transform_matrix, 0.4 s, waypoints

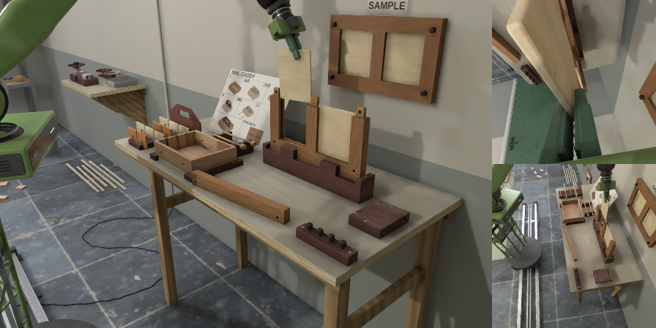R 959 125 390, 24 -49 -84, 90 44 1, 5. Base. Camera 512 -1160 609, 18 90 -39, 98 -21 -3
matrix: -0.363 0.899 0.245 0.959 0.752 0.438 -0.492 0.125 -0.550 0.005 -0.835 0.390; gripper: 0.005
base: 0.000 0.000 0.000

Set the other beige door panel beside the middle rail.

matrix: -0.378 0.899 0.221 0.963 0.781 0.438 -0.445 0.117 -0.497 0.004 -0.868 0.284; gripper: 0.000
